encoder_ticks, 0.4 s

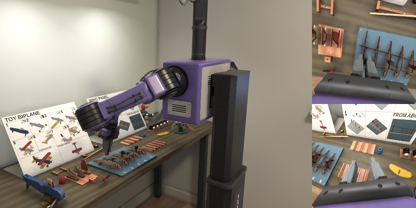R joints 58 89 86 136 12 36 48, 436 -252 152, 65 29 -70, 42 -91 1, 41. L joints 55 58 99 121 25 92 39, 430 190 99, 21 0 -98, 0 -100 0, 13. Torso joints 828. Base. Camera -497 1136 628, 55 -81 -22, -83 -56 1
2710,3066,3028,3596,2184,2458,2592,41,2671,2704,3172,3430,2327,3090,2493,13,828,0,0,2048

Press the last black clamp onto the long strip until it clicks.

2711,3067,3029,3598,2188,2458,2589,41,2645,2697,3176,3416,2312,3071,2499,0,827,0,0,2048
